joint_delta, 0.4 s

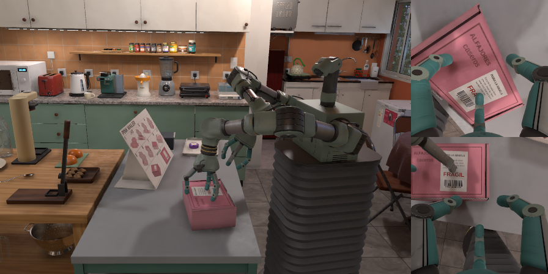R joints 119 1 -106 112 -126 91 25, 466 68 166, 53 0 -85, -42 -87 -27, 67, tips 0 -41 147, 36 21 147, -36 21 147. L joints 113 25 -122 81 -99 83 26, 607 193 104, 14 7 -99, 99 0 14, 98, tips 0 57 146, 49 -29 147, -50 -29 146. Torso joints 350. Base. Camera 830 1314 693, -19 -93 -31, -98 19 2

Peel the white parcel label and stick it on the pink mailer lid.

R519582494571501497488501t500500500i500501500m501500500 L511506501517500506505500t500500500i500500500m500500500 B500500500
